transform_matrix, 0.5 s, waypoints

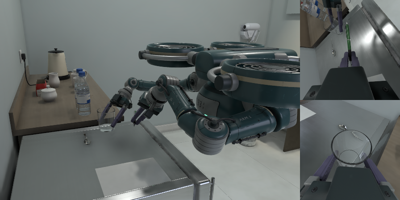R 406 -359 33, 66 42 -63, 53 -85 0, 74. L 339 -144 116, 25 -63 -73, -81 28 -52, 8. Camera 623 683 473, -36 -88 -30, -93 38 1
right matrix: 0.533 0.530 0.660 0.406 0.329 -0.848 0.415 -0.359 0.780 -0.004 -0.626 0.033; gripper: 0.074
left matrix: -0.535 -0.806 0.252 0.339 -0.724 0.283 -0.630 -0.144 0.436 -0.519 -0.735 0.116; gripper: 0.008

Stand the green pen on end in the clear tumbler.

right gripper: 0.068
left matrix: -0.915 -0.263 0.307 0.349 -0.402 0.505 -0.764 -0.189 0.046 -0.822 -0.568 0.147; gripper: 0.005
